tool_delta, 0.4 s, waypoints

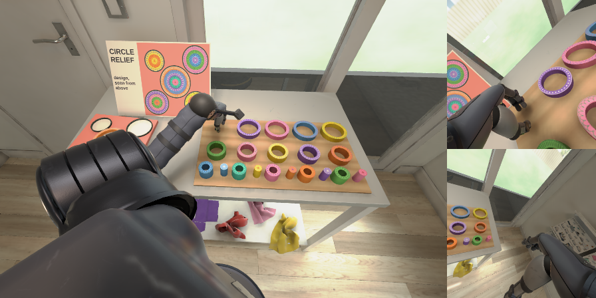R 405 262 143, 0 100 0, 76 0 66, 96, tips 15 -12 123, 21 106 124, 4 106 125, -13 107 122, -28 104 102. L -15 541 540, 1 100 7, -26 7 -96, 26, tips 15 -26 125, 24 -67 125, 6 -68 125, -10 -40 66, -21 -39 59. Base. Head 49 52. Camera 610, 0 79 62, 100 0 0

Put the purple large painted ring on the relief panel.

R500500500 L599482506500502524500t500500500i500500500m500500500r500500500l500500500 B500500500
